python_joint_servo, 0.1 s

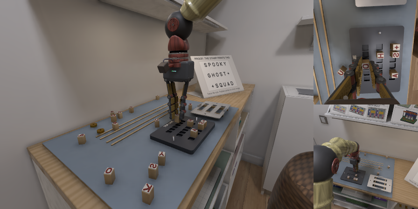R joints -29 -2 27 103 0 52 96, 450 229 70, 0 -1 -100, -92 -38 1, 17. Torso joints 91. Camera 68 533 261, 83 -47 -31, -50 -86 -3
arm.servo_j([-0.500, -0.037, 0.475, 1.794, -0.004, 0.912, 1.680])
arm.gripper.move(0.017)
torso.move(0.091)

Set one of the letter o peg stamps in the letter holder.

arm.servo_j([-0.502, -0.034, 0.479, 1.795, -0.003, 0.905, 1.681])
arm.gripper.move(0.012)
